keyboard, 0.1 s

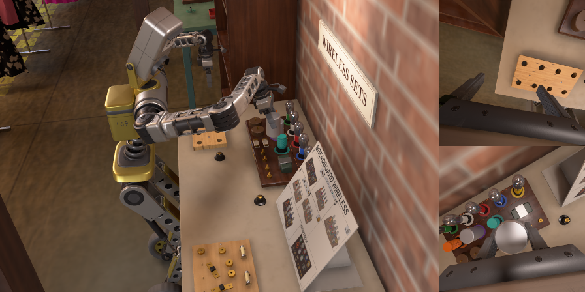R 141 995 1550, 33 94 -7, -19 -1 -98, 54. L -127 1024 2002, 0 100 0, 9 0 -100, 110. Base. Camera 1216, -4 58 82, 100 7 0

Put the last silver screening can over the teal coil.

R> d10 f5 w18 q5 x10
